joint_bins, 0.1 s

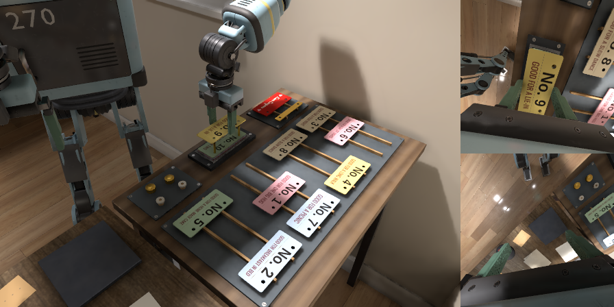R joints 98 27 -82 107 -95 96 -101, 425 -80 255, 0 0 -100, 0 100 0, 110. L joints 42 80 -69 139 52 -72 3, 228 332 73, 0 0 -100, 86 50 0, 57. Torso joints 487. Base. Camera 976 110 627, -73 24 -64, 32 95 -2

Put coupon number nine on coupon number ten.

128 128 128 128 128 128 128 255 127 128 128 127 127 129 128 119 128 128 128 128
